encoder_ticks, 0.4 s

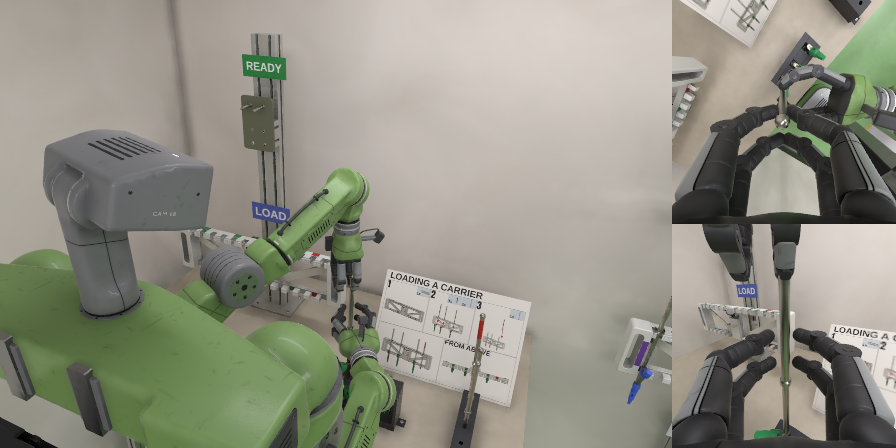R joints 3 -17 28 103 73 -49 50, 608 -85 321, 85 53 0, 53 -85 1, 19, tips 18 -18 147, 18 18 147, -18 17 146, -18 -17 147. L joints -27 60 49 9 72 -162 136, 599 -70 408, 0 0 -100, -80 -59 0, 6, tips 19 9 146, 18 -13 146, -18 -5 145, -18 6 145. Torso joints 820. Base. Camera -274 -407 1056, 82 34 -46, 39 -92 2
2087,1858,2365,3224,2874,1494,2621,19,18,-18,147,18,18,147,-18,17,146,-18,-17,147,1738,2733,2602,2150,2871,207,3595,6,19,9,146,18,-13,146,-18,-5,145,-18,6,145,820,0,0,2048

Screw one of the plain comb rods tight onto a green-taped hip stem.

2086,1859,2365,3221,2876,1497,2617,20,18,-18,147,18,18,147,-18,18,146,-18,-17,146,1750,2784,2485,2220,2903,173,3016,0,19,-2,141,18,3,139,-18,9,138,-18,-8,139,822,0,0,2048
